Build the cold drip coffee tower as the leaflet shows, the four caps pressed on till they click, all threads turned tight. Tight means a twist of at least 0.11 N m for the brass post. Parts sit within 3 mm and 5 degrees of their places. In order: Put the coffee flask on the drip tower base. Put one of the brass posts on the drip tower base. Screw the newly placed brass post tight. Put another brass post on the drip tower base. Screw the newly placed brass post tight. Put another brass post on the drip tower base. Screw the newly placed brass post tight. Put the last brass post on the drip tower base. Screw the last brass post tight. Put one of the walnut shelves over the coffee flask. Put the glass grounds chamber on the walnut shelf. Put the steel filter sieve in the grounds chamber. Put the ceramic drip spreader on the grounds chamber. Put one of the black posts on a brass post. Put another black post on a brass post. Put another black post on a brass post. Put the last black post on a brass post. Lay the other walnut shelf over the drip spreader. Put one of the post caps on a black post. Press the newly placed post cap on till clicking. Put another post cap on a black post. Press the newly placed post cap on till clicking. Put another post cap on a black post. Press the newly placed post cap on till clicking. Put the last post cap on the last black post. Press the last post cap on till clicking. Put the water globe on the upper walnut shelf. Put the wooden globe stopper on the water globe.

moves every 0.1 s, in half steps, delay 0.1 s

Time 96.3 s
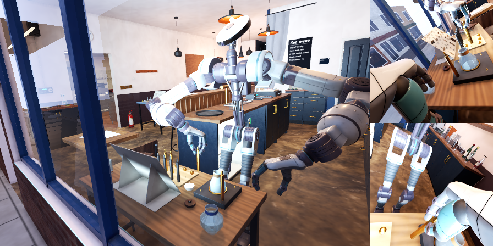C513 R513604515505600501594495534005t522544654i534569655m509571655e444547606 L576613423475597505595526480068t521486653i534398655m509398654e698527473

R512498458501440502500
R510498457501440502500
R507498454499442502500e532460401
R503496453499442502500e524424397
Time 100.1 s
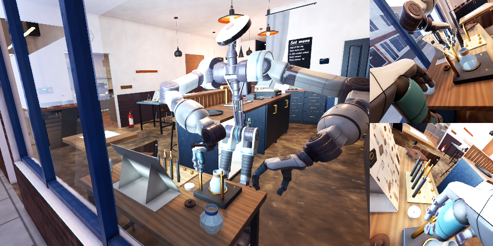C513 R512615481499600504484496599005t522544654i534569655m509570655e475519542 L577613423475597505594526480068t521486653i534398655m509398654e698527473

R499504504501614498500e458540546
R499504504499620498500
R499504504499620498500e432534581
R499504504499620496500e426526594
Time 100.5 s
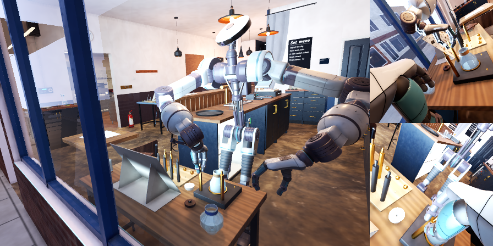C513 R512615482501600504557496582005t522544654i534569655m509569655e467526551 L576613423475597505595526480068t521486653i534398655m509398654e698527473

R499504504499620496500
R499504504499618498500e422520617
R499504504499612498500e427508613
R499502504497604495500
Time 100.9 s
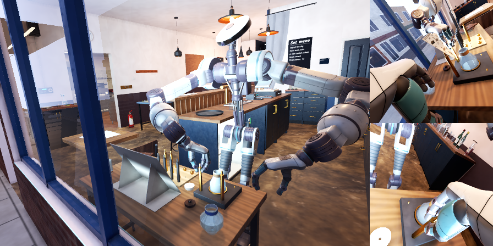C513 R512615482502600501600497509005t522544654i534569655m509570655e452530572 L576613423474597505594526480068t521486653i534398655m509398654e698527473

R499502502497588495500e454490585
R501502502497568497500e467470553
R501502502496554499500e474458532
R499502502498550499500
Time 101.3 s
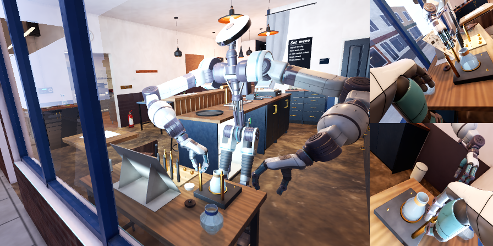C513 R512615482503600498587497451005t522544654i534569655m509570655e442526588 L576612423474597505594526480068t521486653i534398655m509398654e698527473

R500502500499550498500
R501502502499548498500e488484520
R501502502498546499500e493522531
R502502501498546499500e500566546
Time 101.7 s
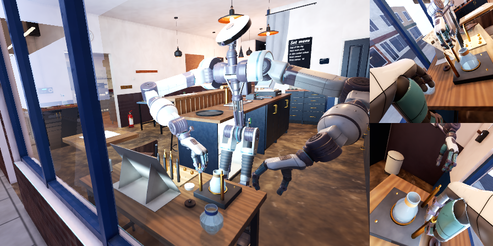C513 R512615482503600497564496423005t522544654i534569655m509570655e438519592 L576613423474597505594526480068t521486653i534398655m509398654e698527473

R501502502498546499500e508588552
R501502502498548499500
R502504501499558502500
R502504501499570502500
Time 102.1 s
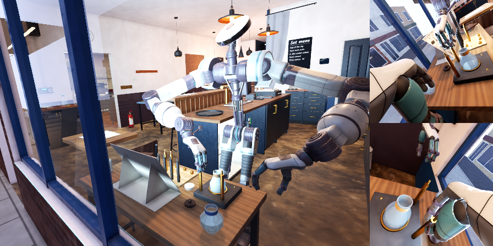C513 R512615482502600496533496406004t522544653i534569655m509570655e439534601 L576612423474597505594526480068t521486653i534398655m509398654e698527473

R502502501498576501500t500518494m500491496
R500502500498556501500t500508498i499497499m500496498
R500502500499526502500t500499500i500501500m500499500
R500502500499506502500m499500500
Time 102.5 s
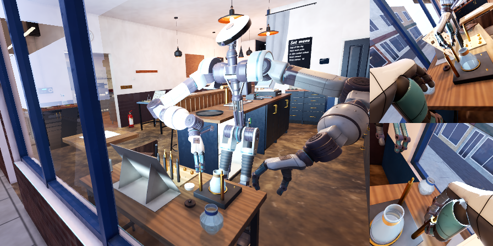C513 R512615482500600495488495401006t522543654i534569655m509571655e447551605 L576612423474597505594526480068t521486653i534398655m509398654e698527473

Ri500501500
Rt500500499i500501500m500501500
Rt500499500i500502500m500502500
Rt500495499i500506499m500507499
Rt500493500i500509500m501509499
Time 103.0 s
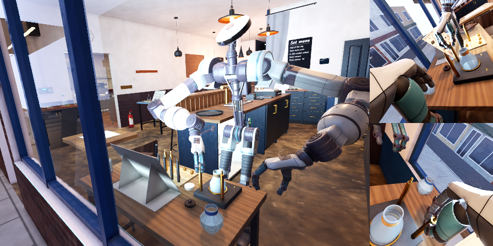C513 R512615482500600495488495401009t522542653i534571655m508572655e447551605 L576612423474597505594526480068t521486653i534398655m509398654e698527473

Rt500496500i499509500m501507499
Ri499503500m500502500
R500500500500476500500t500501500m500499500e484470500
R500500500502442501500
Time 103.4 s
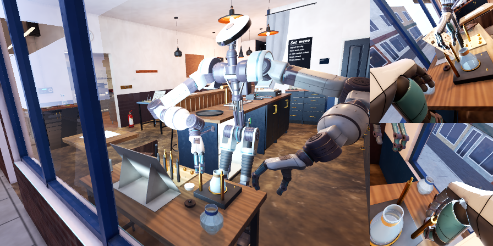C513 R512615482499600495488495401023t522536653i534580654m509580654e447551605 L576613423474597505594526480068t521486653i534398655m509398654e698527473

R496496499502424501500i500499500
R496496499501430498500
R496498499499442496500e477418471
R498498499501448496500
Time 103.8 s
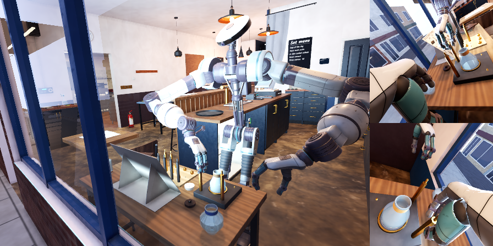C513 R512615483500600496535496406021t522537653i533579654m509579654e440536602 L576612423475597505594526480068t521486653i534398655m509398654e698527473

R499496498501450498500
R499498498501450498500
R499500498502448499500e509500475
R499500498502448499500e516532481
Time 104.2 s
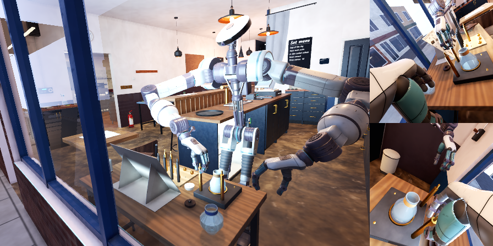C513 R512615483502600496567495426021t522537653i533579654m509579654e438523595 L576613423475597505595526480068t521486653i534398655m509398654e698527473

R498500499502446499500
R501498498501446498500
R501498496500434500500
R502502499502416501500e541514426
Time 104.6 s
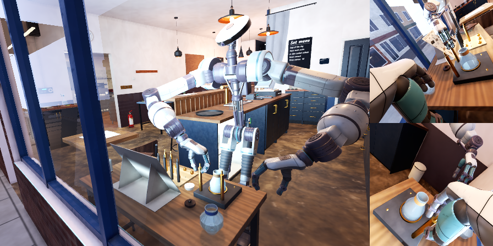C513 R512615482504600497591495458021t522537653i533579654m509579654e442530590 L576612423475597505595526480068t521486653i534398655m509398654e698527473

R503500497502404501500
R502498494502394501500e566492390
R503500497503386503500
R505498495503384503500e580476383
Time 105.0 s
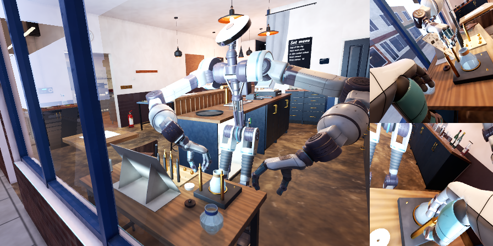C513 R512615482505600500596495526021t522537653i533579654m509579654e452532573 L576613423475597505595526480068t521486653i534398655m509398654e698527473

R507500498503382503500
R503498497503382505500e573466408
R503496497500382506500
R502496499501384504500e552456440
